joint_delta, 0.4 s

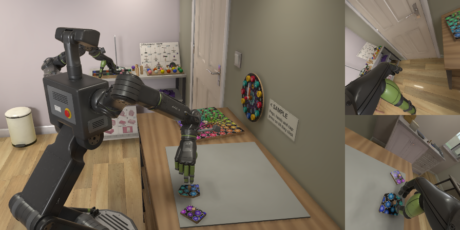R joints 41 132 -75 117 84 -85 142, 60 -623 76, 0 0 -100, -87 -50 0, 26, tips 15 26 125, 24 67 125, 6 67 126, -10 40 66, -22 39 59. L joints 88 67 -53 125 79 -99 53, 411 269 235, 0 0 -100, -100 0 0, 96, tips 15 12 123, 21 -106 124, 4 -106 125, -13 -107 122, -28 -104 102. Torso joints 366. Base. Camera -719 -1185 748, 70 59 -40, 64 -77 0

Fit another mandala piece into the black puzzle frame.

R498496494499495504503501t500499500i500500500m500500500r500500499l501500500 B500500500
